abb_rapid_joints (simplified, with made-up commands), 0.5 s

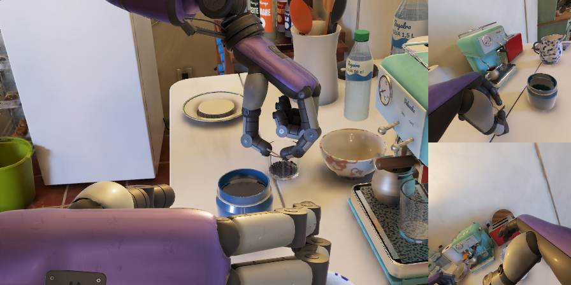R joints 67 52 -64 135 20 -67 138, 754 -126 1116, 45 78 -43, 87 -50 0, 132, tips 26 3 218, 41 161 219, 11 161 219, -17 71 116, -37 69 104. L joints 90 50 -94 79 110 -45 -6, 891 338 888, -14 -27 -95, -85 52 -2, 5, tips 29 -59 196, 33 -105 198, 8 -76 130, -18 -70 116, -37 -68 104. Torso joints 417. Camera 729 -545 1439, 4 87 -50, 99 -9 -7
T_ROB_R: MoveAbsJ [66.9,51.8,-64.0,135.5,20.0,-67.0,138.1], v10, fine, tool0;
T_ROB_R: g_MoveTo 132.2;
T_ROB_R: Set_thumb [26.0,2.5,217.8];
T_ROB_R: Set_index [41.3,161.1,219.3];
T_ROB_R: Set_middle [11.0,160.8,219.4];
T_ROB_R: Set_ring [-17.2,70.5,115.8];
T_ROB_R: Set_little [-37.4,68.5,104.3];
T_ROB_L: MoveAbsJ [90.3,49.9,-94.1,79.5,110.1,-45.3,-6.0], v10, fine, tool0;
T_ROB_L: g_MoveTo 4.9;
T_ROB_L: Set_thumb [29.1,-59.3,196.1];
T_ROB_L: Set_index [33.5,-104.8,198.3];
T_ROB_L: Set_middle [7.5,-76.2,130.2];
T_ROB_L: Set_ring [-17.8,-70.4,115.7];
T_ROB_L: Set_little [-37.3,-68.0,104.5];
Set_torso [416.9];

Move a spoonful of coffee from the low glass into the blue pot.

T_ROB_R: MoveAbsJ [66.8,51.8,-64.0,135.4,20.0,-66.9,138.1], v10, fine, tool0;
T_ROB_R: g_MoveTo 132.4;
T_ROB_R: Set_thumb [26.2,2.1,217.7];
T_ROB_R: Set_index [41.3,160.8,219.3];
T_ROB_R: Set_middle [11.0,160.9,219.4];
T_ROB_R: Set_ring [-17.3,70.2,115.1];
T_ROB_R: Set_little [-37.3,68.5,103.8];
T_ROB_L: MoveAbsJ [97.5,45.9,-100.9,83.7,96.2,-49.7,-3.5], v60, fine, tool0;
T_ROB_L: g_MoveTo 5.4;
T_ROB_L: Set_thumb [28.7,-58.8,195.6];
T_ROB_L: Set_index [34.5,-104.8,198.3];
T_ROB_L: Set_middle [7.8,-76.3,130.3];
T_ROB_L: Set_ring [-18.0,-70.5,115.7];
T_ROB_L: Set_little [-36.7,-68.0,104.4];
Set_torso [417.9];
